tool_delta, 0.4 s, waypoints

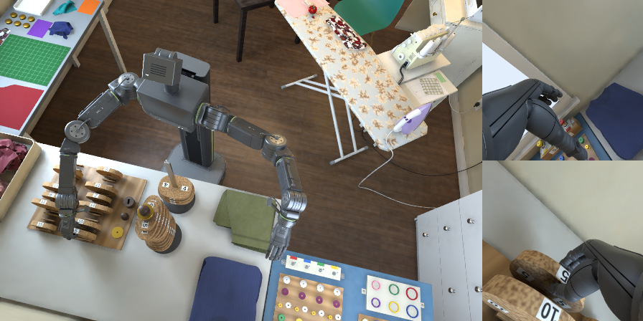R -640 1449 281, 1 100 0, -22 1 -98, 17, tips 13 23 105, 18 52 105, 4 53 105, -10 52 102, -23 51 92. L 204 1119 183, -7 98 -20, 32 21 92, 81, tips 13 10 103, 18 -89 104, 3 -90 105, -11 -90 102, -24 -88 86. Base. Camera 1569, 7 90 42, 100 -8 0

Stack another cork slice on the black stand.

R493500437500521521485t502521493i499489496m500496499r501498500l501498499 L500500500500500500500 B500500500
